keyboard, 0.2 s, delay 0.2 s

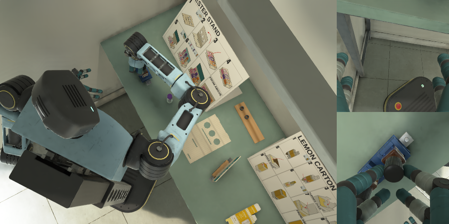R -120 1277 523, -3 100 2, -27 1 -96, 19, tips 18 -17 133, 19 19 133, -19 12 130, -19 -12 130. L -342 1376 479, 72 64 26, 49 -21 -85, 112, tips 19 66 131, 19 -66 131, -19 -66 131, -19 66 131. Base. Camera 2177, 0 97 24, 100 0 0

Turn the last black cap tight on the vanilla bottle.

R> x17 thumb 0 -5 4 index 0 7 7 middle 0 5 6 ring 0 -5 6
